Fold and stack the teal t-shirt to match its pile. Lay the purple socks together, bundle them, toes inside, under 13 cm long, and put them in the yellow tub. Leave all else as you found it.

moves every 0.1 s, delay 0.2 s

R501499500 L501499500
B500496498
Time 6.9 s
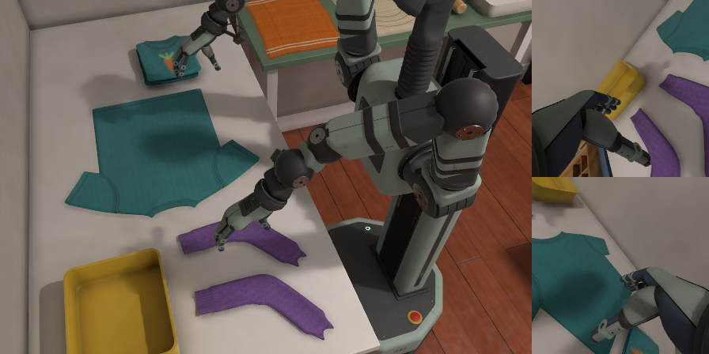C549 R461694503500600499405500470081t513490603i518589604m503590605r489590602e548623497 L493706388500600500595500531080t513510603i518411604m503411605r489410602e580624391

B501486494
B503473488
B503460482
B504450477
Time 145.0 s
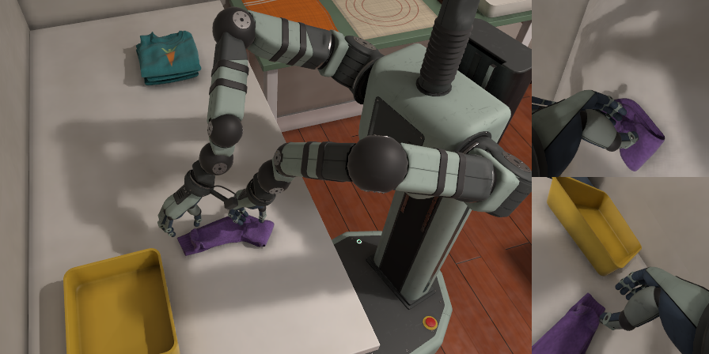C549 R459730408500600500409500458044t512511605i517567605m504568605r489568603e488645475 L496738421519598492590479462031t512482604i518439605m503439606r489439602e549640378

R502501499501500499500 L500482498
R502501499 L501483498
R502501499 L503483494500498501500e507494491
R502502500 L506485488501497503500e510493485
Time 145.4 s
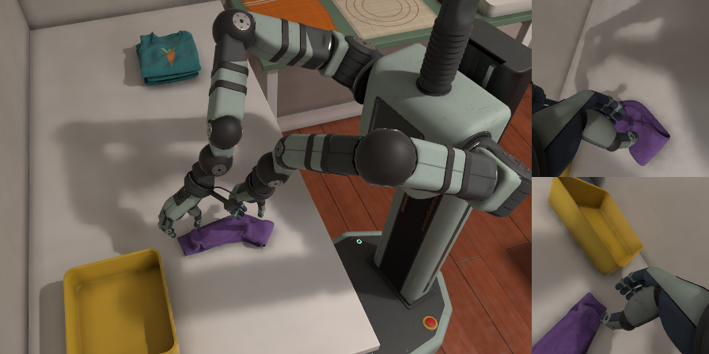C549 R459731407501600501409501458044t512511605i517567605m504568605r489568603e488645475 L496731420519598492590480462031t512482604i518439605m503439606r489439602e552636378

R502502500 L509485480502497504500e514490481
R502501499 L512486473501496503500e518490476
R502502499 L513487467501496503500
L515489463501496504500
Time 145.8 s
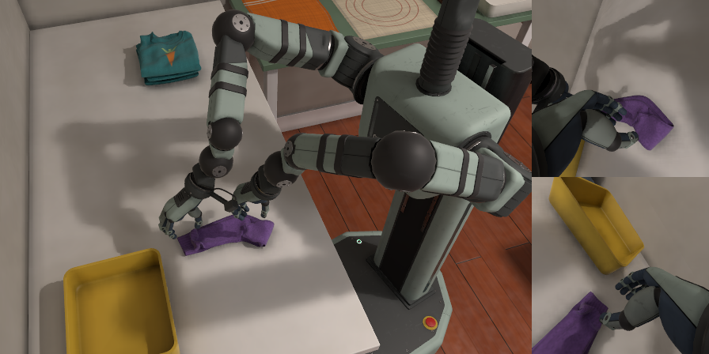C549 R459732407501600501409501458044t512511605i517567605m504568605r489568603e488646474 L498726414515599494593484466031t512482604i518439605m503439606r489439602e556632372

R501502500500500499500 L515490461501496504500
R502502500 L515492462501496504500
R502502500 L514493465501497503500
R501502500 L513494467501497502500
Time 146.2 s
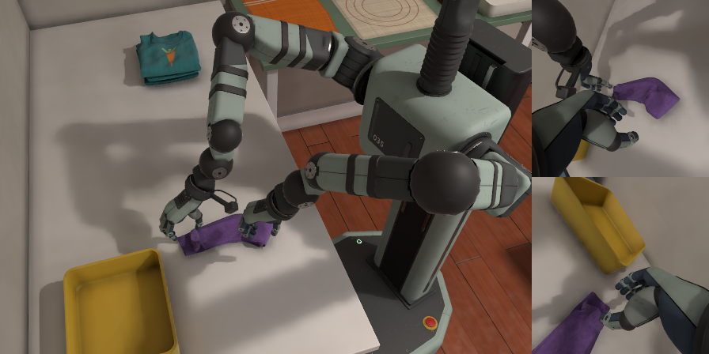C549 R459733407502600501409502458044t512511605i517567605m504568605r489568603e488647474 L504721398510599497595489472031t512482604i518439605m503439606r489439602e567629359

R501502500 L512494468500497502500
R501502500 L512495469500497502500
R501501500501499499500 L512495469500496502500
R501501499 L512496469500496502500
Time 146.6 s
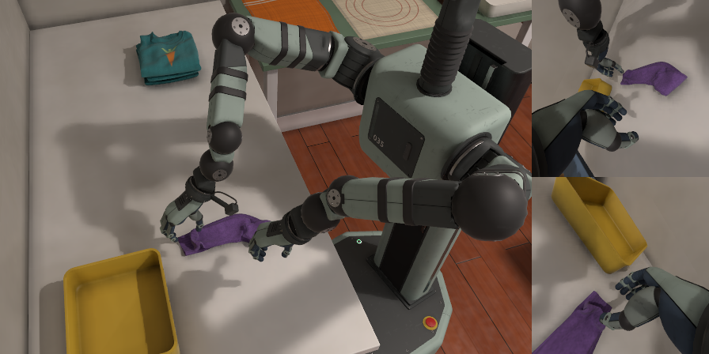C549 R460734407502600501409502458044t512511605i517567605m504568605r489568603e488648474 L510719382506600498597494477031t512482604i518439605m503439606r489439602e581628347

R502502499500500500500 L511496468500497502500
R502502500 L512496468501497502500
R501501501 L512497469501497502500e525510484
R501501501 L511498472500497502500e522510486
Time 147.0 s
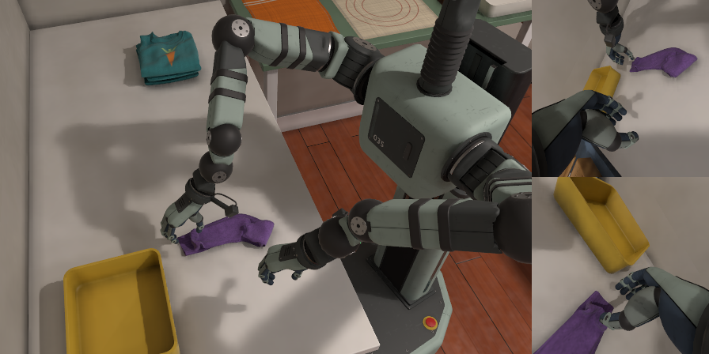C549 R460735406503600501410503457044t512511605i517567605m504568605r489568603e488648473 L514717369503600499598497481031t512482604i518439605m503439606r489439602e590629341

R501501500 L509498476500497501500e517508490
R501501500 L507498481500498501500
R501501501 L505499487
L503499492499499501500
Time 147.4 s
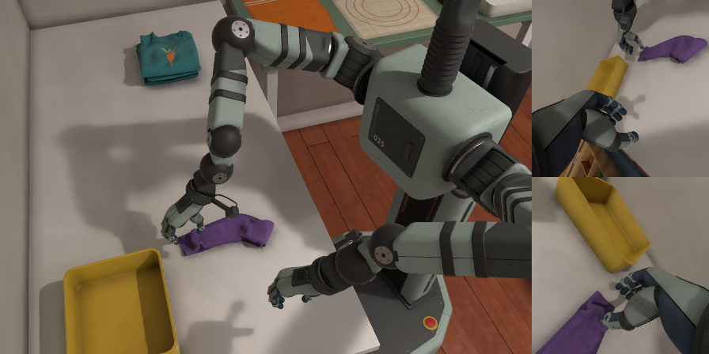C549 R460736406503600501410503457044t512511605i517567605m504568605r489568603e488648473 L519717358501600501599499485031t512482604i518439605m503439606r489439602e601633335

R501500501500500499500 L501499496
L501499499500499500500
hold
hold
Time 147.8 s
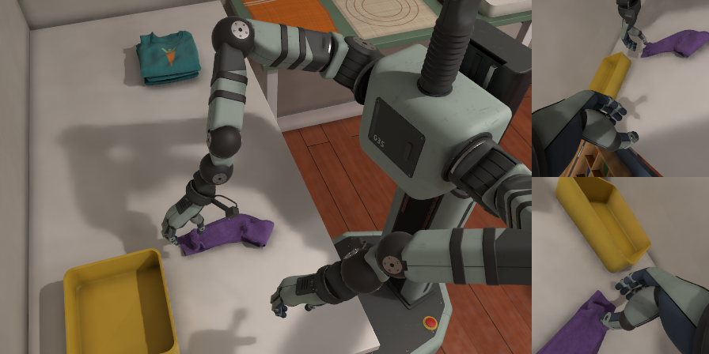C549 R460736406504600502410504457044t512511605i517567605m504568605r489568603e487649473 L520717354500600500599500487031t512482604i518439605m503439606r489439602e604634334

hold
hold
R500499502 L500500502
hold
L500499502
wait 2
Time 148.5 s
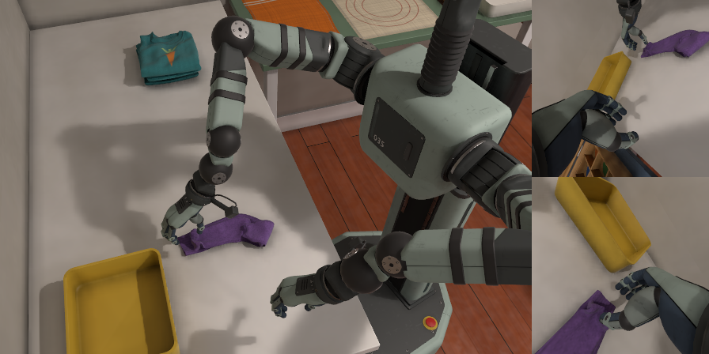C549 R460736407503600502410504457044t512511605i517567605m504568605r489568603e487648473 L519717355500600500599500487031t512482604i518439605m503439606r489439602e604634334

hold
R501501501
R501502501
R502505501
R502507501
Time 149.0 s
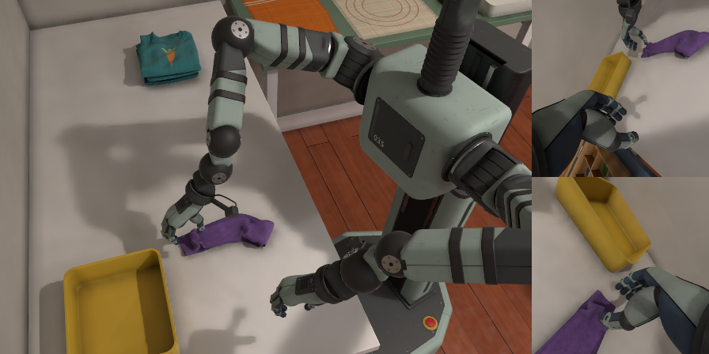C549 R460736407503600502410504457044t512511605i517567605m504568605r489568603e487649473 L519716355500600500599500487031t512482604i518439605m503439606r489439602e604634334

R502510501
R502511501
R502512501
R501511500
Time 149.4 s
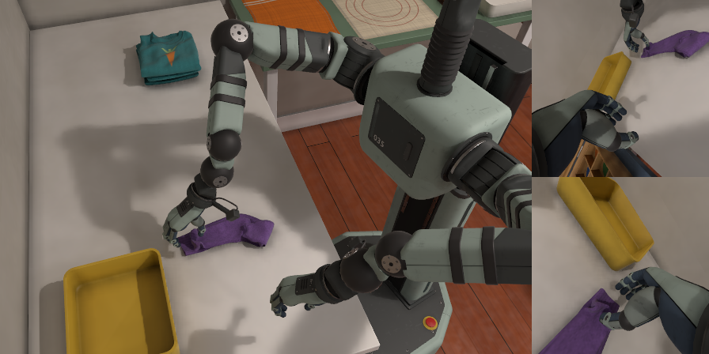C549 R461740407504600502410504457044t512511605i517567605m504568605r489568603e487650472 L519716355500600500599500487031t512482604i518439605m503439606r489439602e604634334

R500510500
R500509501
R501507501
R501505501
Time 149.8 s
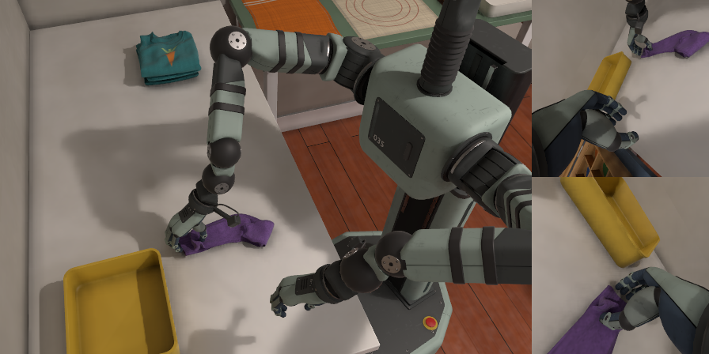C549 R461745406504600502410504457044t512511605i517567605m504568605r489568603e486654470 L519717355500600500599500487031t512482604i518439605m503439606r489439602e604634334

R501504501
R501505502
hold
Rt501501500
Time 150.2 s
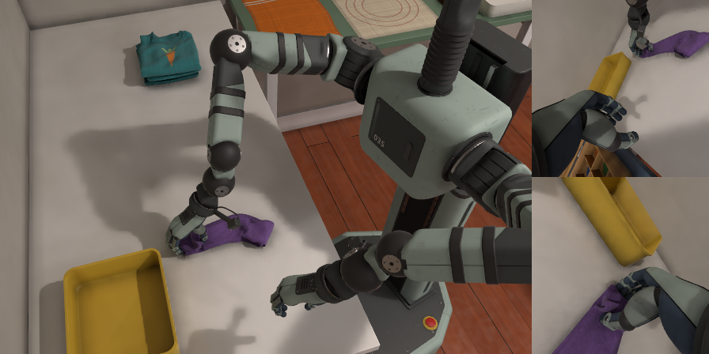C549 R461746406503600501410503457045t512510605i517567605m504568605r489568603e486655470 L520716355500600500599500487031t512482604i518439605m503439606r489439602e604634334

hold
Ri501501500
Rt501502500i501499500m500499500r500498500
R502505502t501505500i500495500m500496500r500495500
R503505503r500495500
R504506503t500505500m500496500r500494500
R504506504t501505500i500495500m500496500r500494500
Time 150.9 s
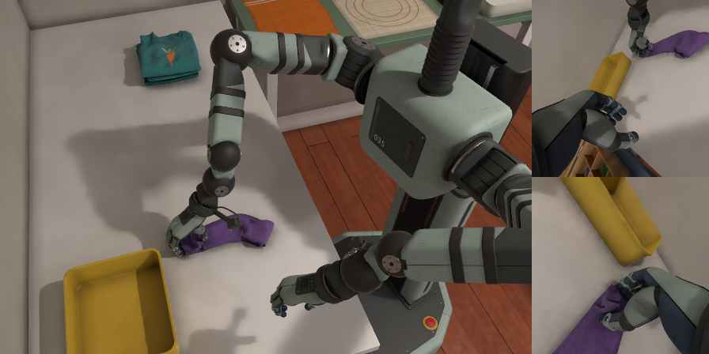C549 R461746406503600501410503457043t512511604i518566605m504566605r489564603e486655470 L520716355500600500599500487031t512482604i518439605m503439606r489439602e604634334

R505506504t501505500i500495500m500496500r500494500
R505506504501500500500t501505500i500495500m500496500r500494500
R504506504t501505500i500495500m500496500r500494500
R504506504t501504500i500495500m499496500r500494500
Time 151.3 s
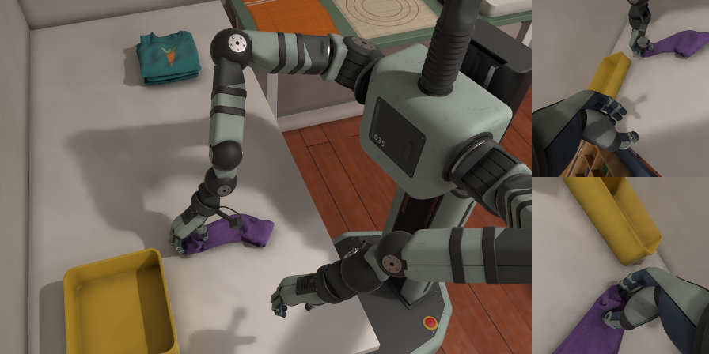C549 R462746407503600501410503457035t512515604i517563605m504561605r489557603e486654470 L520716355500600500599500487031t512482604i518439605m503439606r489439602e604634334

R504506504t501504500i500494500m499496500r500494500
R504506504t501504500i500494499m500496500r500494499
R505506504t501504500i500493499m500496500r500494499
R505506504t501504500i500494499m500496500r500494500
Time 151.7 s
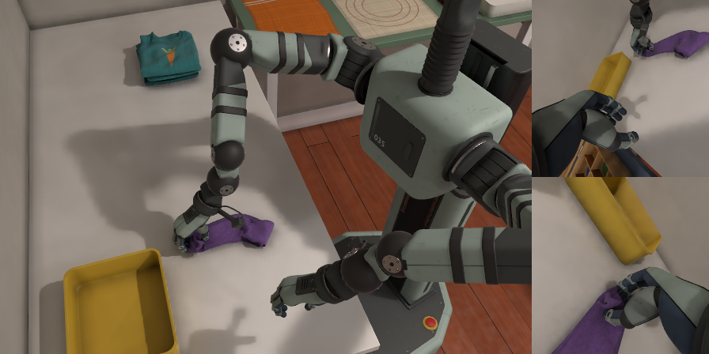C549 R463746407503600501410503457025t512519604i517558606m503555605r489549602e486654470 L520716355500600500599500487031t512482604i518439605m503439606r489439602e604634334

R504505504t501503500i500496500m500496500r500495500
R503505504t501502501i500497501m500496501r500495500
R503505504t501502501i500497500m500495500r500494500
R504506504t501503501i500495500m500495500
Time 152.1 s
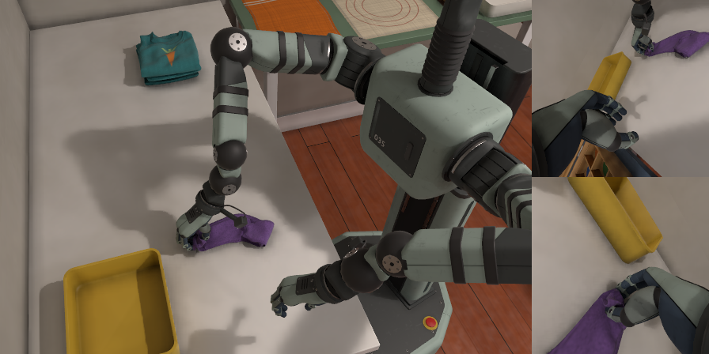C549 R464747408503600501410503457014t512524604i517552605m503551605r489542602e486654471 L520716355500600500599500487031t512482604i518439605m503439606r489439602e604634334

Rt501503501i500494500m500494500
Rt500503501i500495500m500495500
R501506502t500504501i500494500m500494500
Rt501500500i500494499m500493499
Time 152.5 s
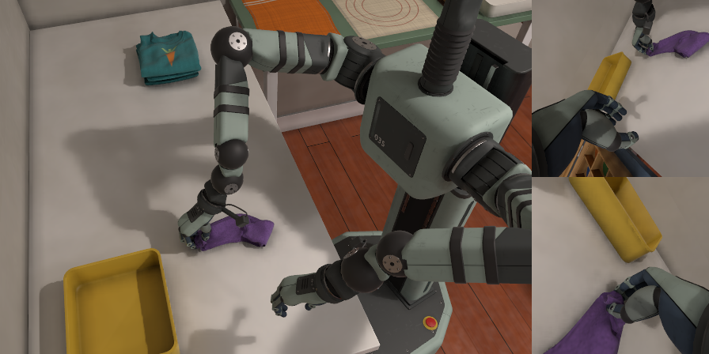C549 R465746408503600501410503457005t512528604i517547606m503545606r489538603e486654471 L520716355500600500599500487031t512482604i518439605m503439606r489439602e604634334

Ri500493498
Rt502511497i500493498m501495497
Rt504528490i499486494m501492495
Rt506540478i497478488m502488492
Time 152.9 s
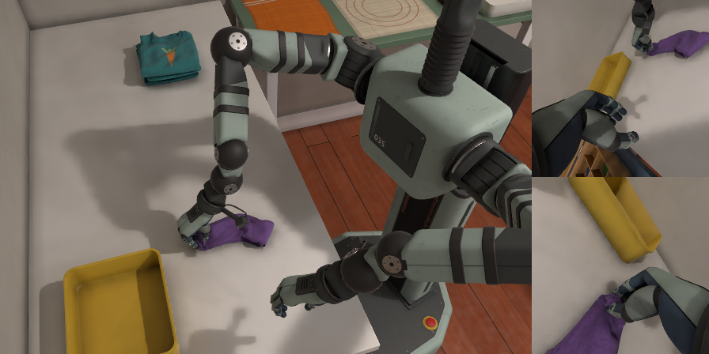C549 R465746408503600501410503457003t512527605i518543606m503542607r489538603e486654471 L519717355500600500599500487031t512482604i518439605m503439606r489439602e604634334

Rt507543473i499475485m502485491
hold
hold
R501505503t507541474
R501504503
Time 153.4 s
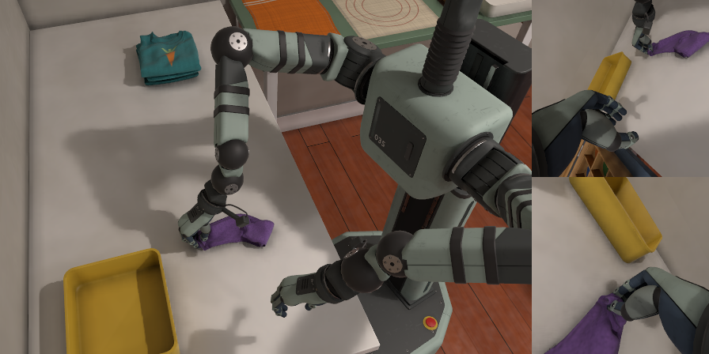C549 R465746408503600501410503457000t512530604i517543606m503543606r489538603e486654471 L520716355500600500599500487031t512482604i518439605m503439606r489439602e604634334

R501501503
R502498503500501501500e499502502
R503493503 L501499501
R504488503499502501500
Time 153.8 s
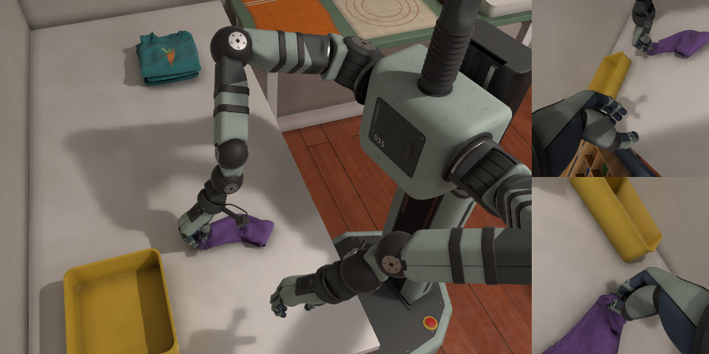C549 R465746408503600502410503457000t512531604i518544606m503543607r489538603e486653471 L519717355500600500599500487031t512482604i518439605m503439606r489439602e604634334

R505485503499503502500
R506485503499503502500
R507485502499503502500
R508487503500504502500
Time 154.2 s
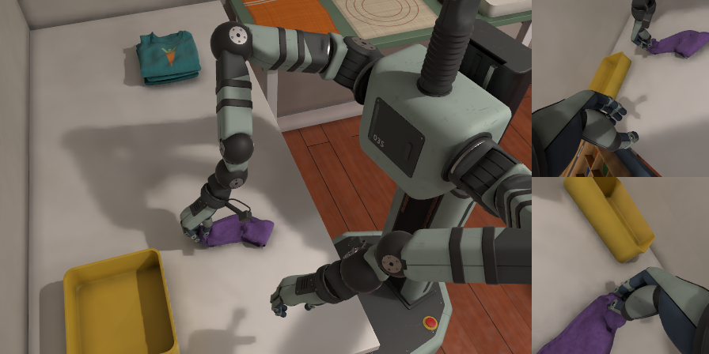C549 R467741409501600500408501461000t512531604i518544606m503543607r489538603e487651472 L520716355500600500599500487031t512482604i518439605m503439606r489439602e604634334

R510488503500506502500
R512490504499507503500
R513490505499507504500
R514491505499507503500
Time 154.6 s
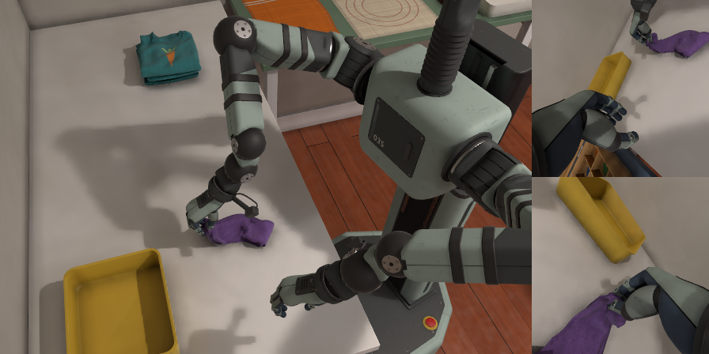C549 R470736410498600499405498467000t512531604i518544606m503543607r489538603e489647470 L519716355500600500599500487031t512482604i518439605m503439606r489439602e604634334

R515494504499507503500
R514496504500507503500
R514498504500507503500e512493478
R515500504499508504500e514493475
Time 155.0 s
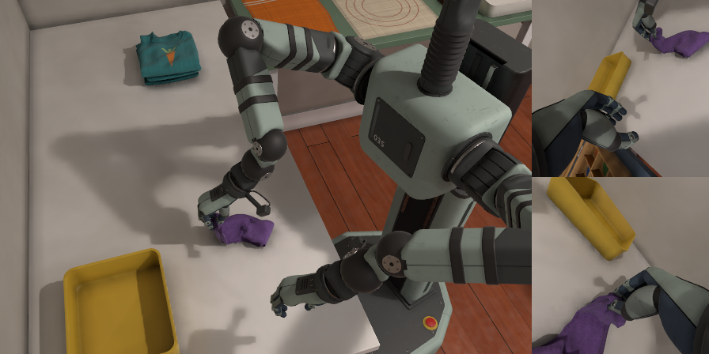C549 R476733412493600498403492477000t512531604i518544606m503543607r489538603e492643465 L520716355500600500599500487031t512482604i518439605m503439606r489439602e604634334

R515500504499508504500e517494473
R515501503500507504500e520493472
R515502502500507504500e521495471
R515503502500508504500e520499472
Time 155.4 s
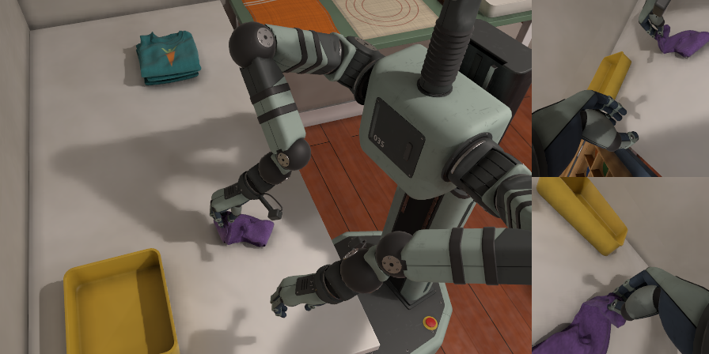C549 R482733414487599499401487489000t512531604i518544606m503544607r489538603e498640455 L520717354500600500599500487031t512482604i518439605m503439606r489439602e604634334

R514504502500507503500e518502476
R513505502500506503500e516503479
R511506502500505502500e515504481
R510507502500504502500e513504484
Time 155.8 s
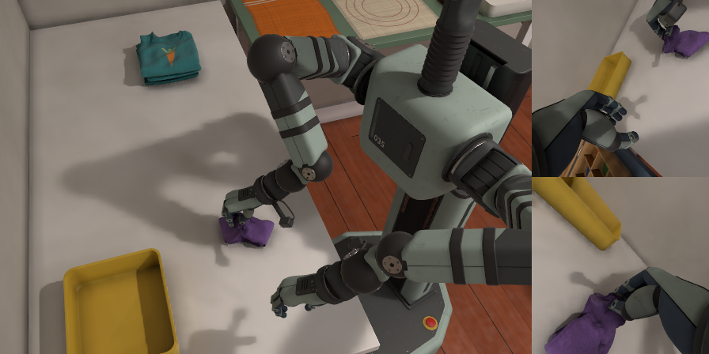C549 R488735414481598500402481500000t511531604i518544606m503544607r489538603e509639441 L520717354500600500599500487031t512482604i518439605m503439606r489439602e604634334

R508507501500503501500e513505486
R506506500500503501500e511503489
R504504501e509501492
R503502501e508499494
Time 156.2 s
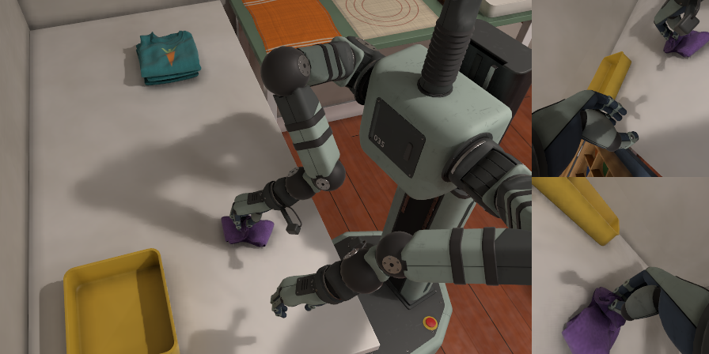C549 R491738414480598501402480505000t511531604i518544606m503544607r489538603e514641435 L520717354500600500599500487031t512482604i518439605m503439606r489439602e604634334

R502501501e506499496
hold
hold
hold
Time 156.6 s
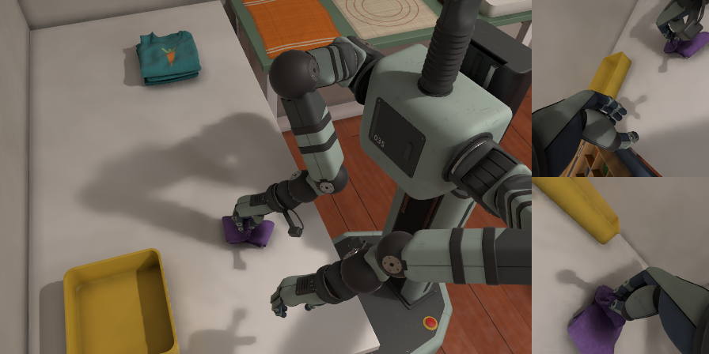C549 R492739414479598502402479506000t511531604i518544606m503544607r489538603e517640433 L520717354500600500599500487031t512482604i518439605m503439606r489439602e604634334

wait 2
R501499501499501500500
hold
R503498500500501499500
R505497500500501498500
R506497499499501497500
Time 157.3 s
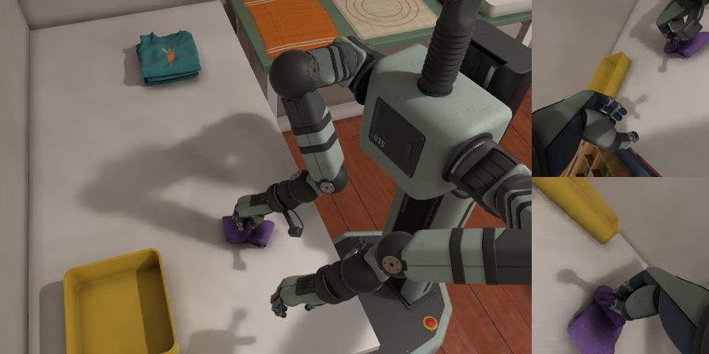C549 R493739414480598501402480507000t511531604i518544606m503544607r489538603e518640433 L520717354500600500599500487031t512482604i518439605m503439606r489439602e604634334

R507498499499501497500
R507498499500502497500
R508498499500502497500e504495500
R508499499499502496500e507493500
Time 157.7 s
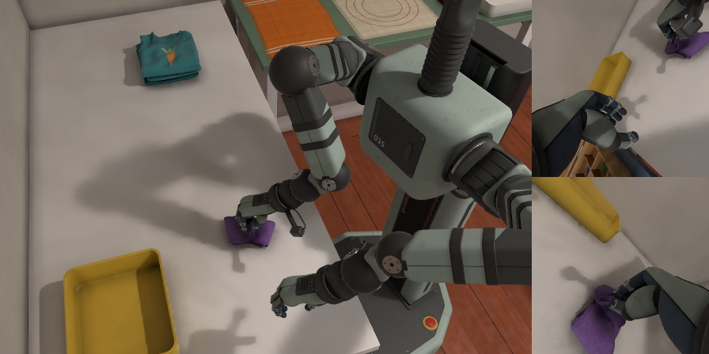C549 R495738413483599501402483508000t511531604i518544606m503544607r489538603e517639434 L520716354500600500599500487031t512482604i518439605m503439606r489439602e604634334

R508500499499501496500e507495500
R508501499500501497500
R508501499500501497500
R507501499499501497500
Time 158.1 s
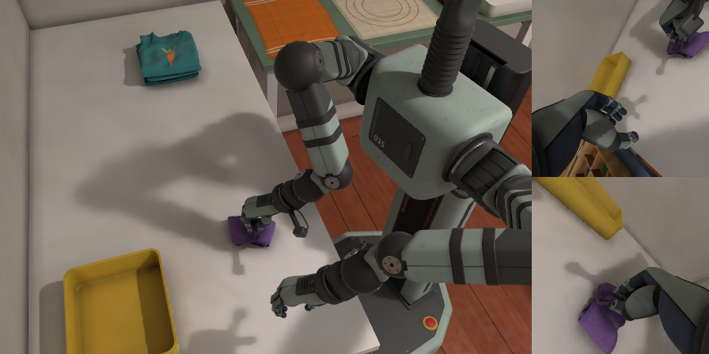C549 R498738413488599501401488511000t511531604i518543606m503544607r489538603e520636434 L520717354500600500599500487031t512482604i518439605m503439606r489439602e604634334

R505501500499501498500
R504501501500501499500
R503500501500501499500
hold
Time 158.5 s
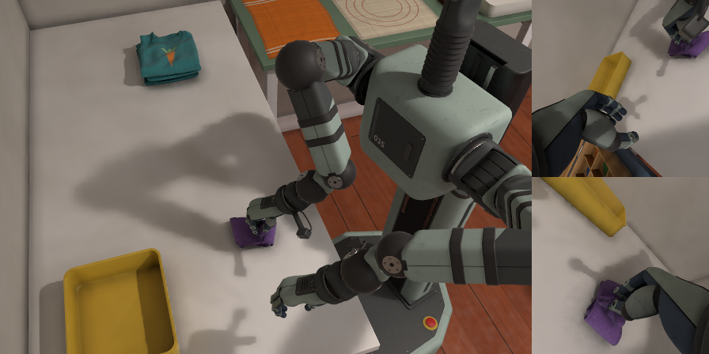C549 R501738412492600501401492512000t511531604i518543606m503544607r489538603e520636434 L520716354500600500599500487031t512482604i518439605m503439606r489439602e604634334

hold
R500500501
hold
hold
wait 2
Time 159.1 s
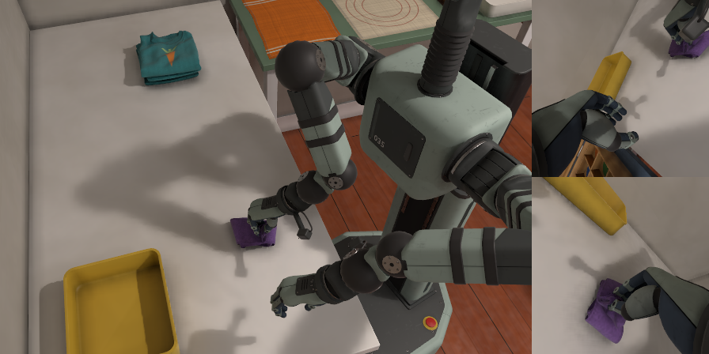C549 R502739412493600501401493513000t511531604i518543606m503544607r489538603e520636434 L520717354500600500599500487031t512482604i518439605m503439606r489439602e604634334

Ri497474486
R501500501t506531483i498482491m501490493r500505500
R502500501t503509495i500503499m500504497r499512501
R503500501500500499500t501489500i499515499m500511498r499519500
R503500501t501485501i499516499m499516499r500517500
R503499501499500498500t501482501i499516499m499514500r501511499
R503499501t500492500i500507500m500507500r501506499
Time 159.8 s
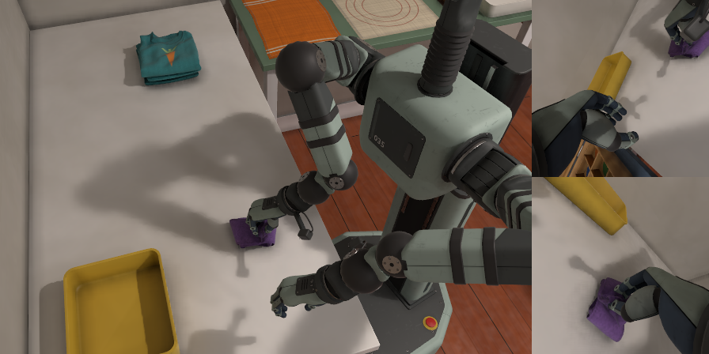C549 R503739412494600501401494513011t512528603i518552605m504552605r488553603e520636434 L520717354500600500599500487031t512482604i518439605m503439606r489439602e604634334

R503499501500500499500t500498500i500501500m500501500
R503499501500500499500
R503498500
R503497501t500501500
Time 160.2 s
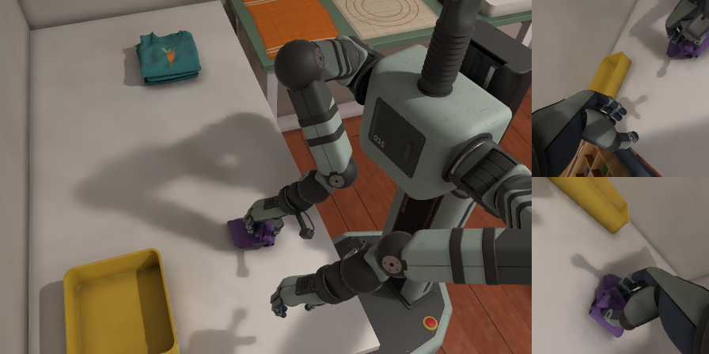C549 R504739411496600501401496513033t513517604i517562605m504562605r489561602e520636434 L520717354500600500599500487031t512482604i518439605m503439606r489439602e604634334

R504495501
R503492501500499499500
R501490501500498499500
R500488502500497499500
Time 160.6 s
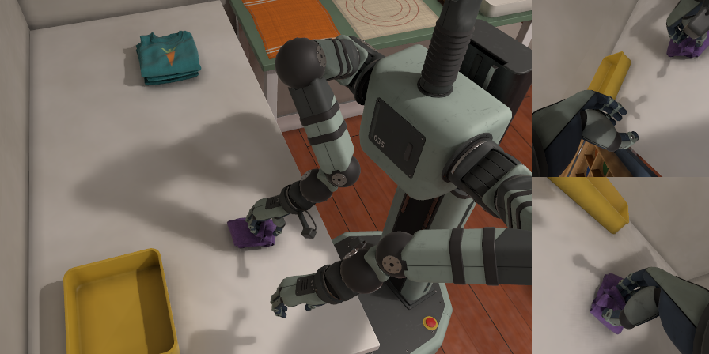C549 R505737411497600501401496513031t513517604i517561605m503561605r489561602e520634435 L520717354500600500599500487031t512482604i518439605m503439606r489439602e604634334

R500486502499496498500
R499485501499496498500
R499486501500495499500
R499488502500493499500
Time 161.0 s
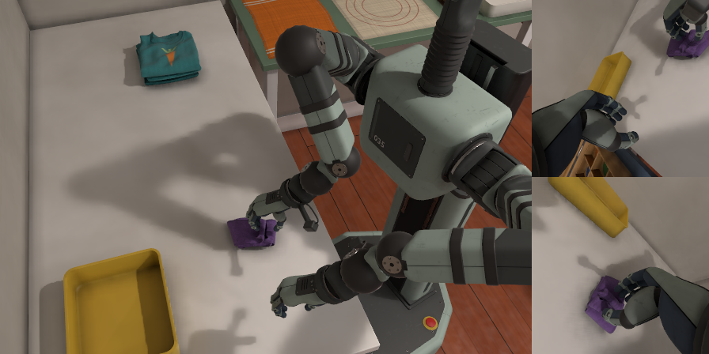C549 R505732411498600500400498509031t513518604i517561605m503561605r489561602e520630439 L520717354500600500599500487031t512482604i518439605m503439606r489439602e604634334

R498490503500490499500
R496491504500489500500
R495492505500489500500
R493492505500488500500
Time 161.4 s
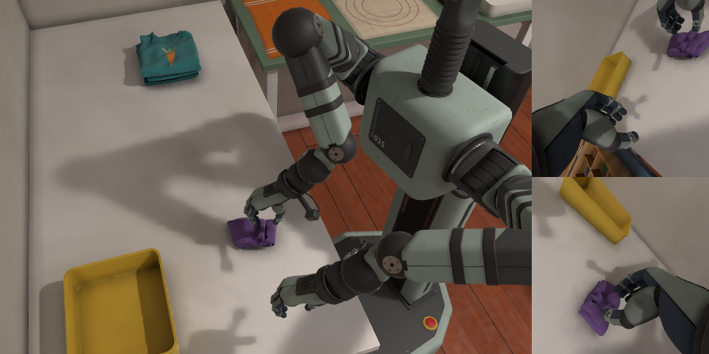C549 R504727411500600500400500498031t513518604i517561605m503561605r489561602e518626445 L520717354500600500599500487031t512482604i518439605m503439606r489439602e604634334

R493493506500488500500
R493494507500489500500
R494496506500491500500
R495498505500494500500
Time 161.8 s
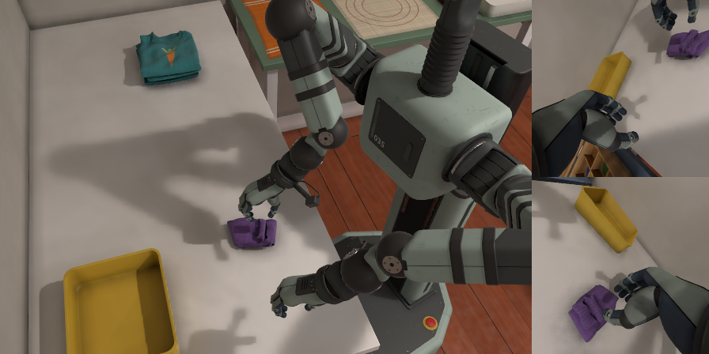C549 R501724414500600500402500478031t513518604i517561605m503561605r489561602e514622455 L520717354500600500599500487031t512482604i518439605m503439606r489439602e604634334

R497498503500497500500
hold
hold
hold
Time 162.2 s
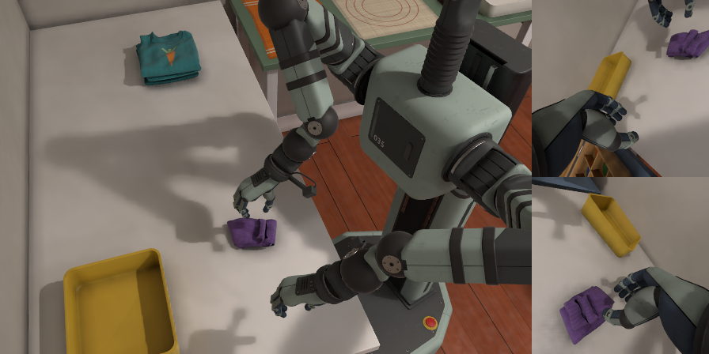C549 R499723415500600500404500470031t513518604i517561605m503561605r489561602e512621458 L519717355500600500599500487031t512482604i518439605m503439606r489439602e604634334

Rt500498500i500503500
Rt500487502i500515500m500509501r500504501
Rt499470498i500533494m500521499r500517500
Rt499462490i500540487m500535493r500530496
Rt499466485m500538487r500536490
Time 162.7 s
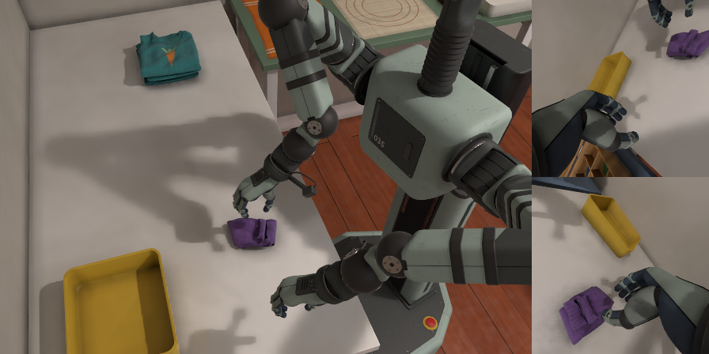C549 R499723415500600500404500471038t513514605i517566605m503563605r489562602e512621458 L520717354500600500599500487031t512482604i518439605m503439606r489439602e604634334

Rt500479486i500518490m500526489r500532486
Rt501490491m500515491
Ri500504497r500509494
hold
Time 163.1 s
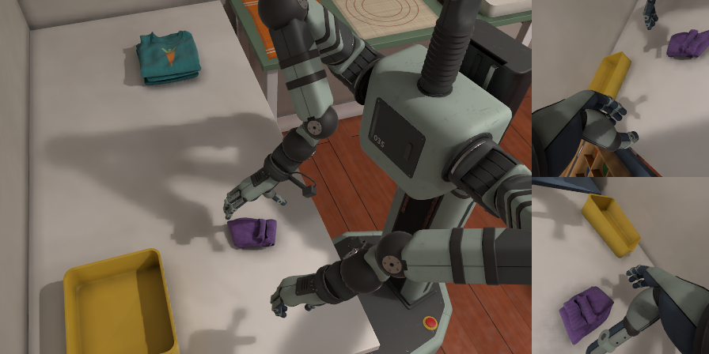C549 R499723415500600500404500471081t512473593i517606593m503605595r489602594e512621458 L520717354500600500599500487031t512482604i518439605m503439606r489439602e604634334

R500500501500499500500t500504504i500494504m500495504r500496504
R500500501500498500500m500495504
R500500502499496500500t500504504i500495504m500495504r500495504e492503506
R500499502499494500500i500496503m500495504r500494504
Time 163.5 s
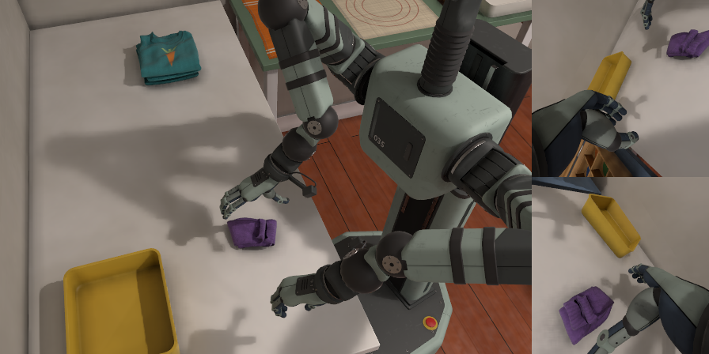C549 R499723415500600501405500470081t512471591i517607592m503608593r489608590e512622458 L520717354500600500599500487031t512482604i518439605m503439606r489439602e604634334

R500499502500492500500t500502501i500496503m500495503
R500500502500490500500t500502501m500497502
R500500502500487500500t500503502
R499500502500484500500
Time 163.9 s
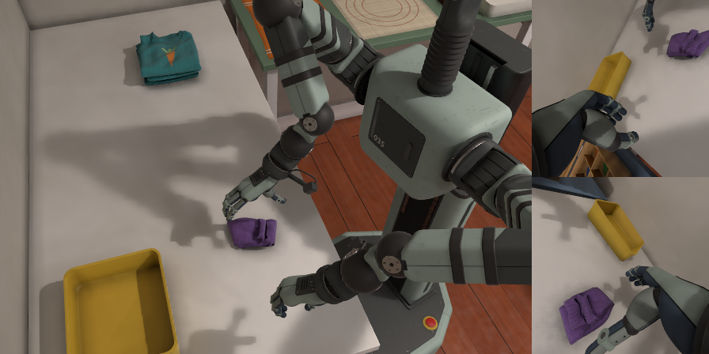C549 R499723415500600500408500462081t513474594i517602596m503602597r489602595e509622461 L519717355500600500599500487031t512482604i518439605m503439606r489439602e604634334

R499500502500483500500t500503502
R499500503500483500500t500503502i500496502m500497501
R499500502500482500500t500499500i500500501m500500501
R499501502500482499500t500499500i500501500
